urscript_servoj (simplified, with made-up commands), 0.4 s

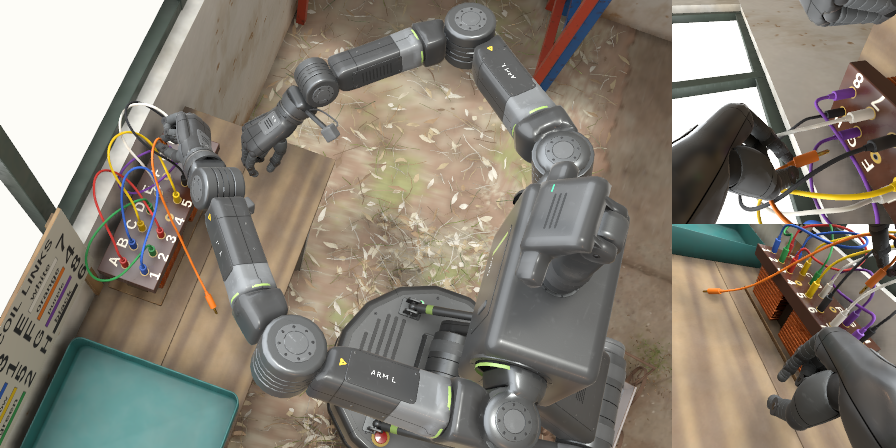R joints 74 51 -81 92 95 -40 -9, 538 -154 95, -5 24 -97, 71 69 14, 8, tips 15 30 124, 15 63 125, 7 43 75, -10 40 66, -22 39 59. L joints 102 7 -107 61 80 -21 -36, 703 -84 232, 78 2 -62, -3 100 0, 0, tips 15 -36 124, 16 -54 126, 7 -44 66, -10 -42 59, -21 -40 54. Torso joints 257. Base. Camera 341 439 1509, 1 -35 -94, -94 -32 10
right: servoj([1.2975, 0.8850, -1.4094, 1.6070, 1.6612, -0.7065, -0.1510])
right: rq_move(234)
right: set_thumb([0.015, 0.030, 0.124])
right: set_index([0.015, 0.063, 0.125])
right: set_middle([0.007, 0.043, 0.075])
right: set_ring([-0.010, 0.040, 0.066])
right: set_little([-0.022, 0.039, 0.059])
left: servoj([1.7844, 0.1156, -1.8755, 1.0733, 1.4040, -0.3736, -0.6337])
left: rq_move(255)
left: set_thumb([0.015, -0.036, 0.124])
left: set_index([0.016, -0.054, 0.126])
left: set_middle([0.007, -0.044, 0.066])
left: set_ring([-0.010, -0.042, 0.059])
left: set_little([-0.021, -0.040, 0.054])
set_torso([0.257])
set_base([0.000, 0.000, 0.0000])

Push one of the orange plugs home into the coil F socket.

right: rq_move(233)
right: set_middle([0.006, 0.043, 0.074])
left: servoj([1.7123, 0.1071, -1.8901, 1.0520, 1.2986, -0.3232, -0.5728])
left: rq_move(254)
left: set_thumb([0.015, -0.042, 0.123])
left: set_index([0.017, -0.048, 0.124])
left: set_middle([0.007, -0.044, 0.067])
set_base([0.000, 0.000, -0.0004])
